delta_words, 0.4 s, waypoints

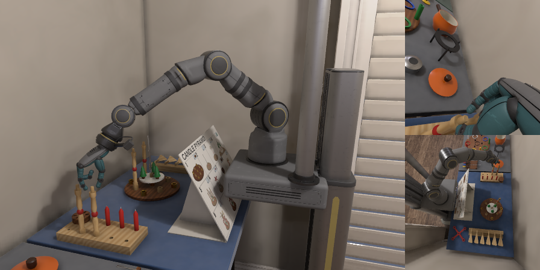R -315 351 790, 0 100 0, -88 0 -48, 12, tips 13 23 105, 13 57 106, 6 37 62. Base. Camera 537, 0 25 97, 100 0 0

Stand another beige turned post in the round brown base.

R right 1 down 7 tipaway 0 open 1t500500500i500500499m500500500 B500500500
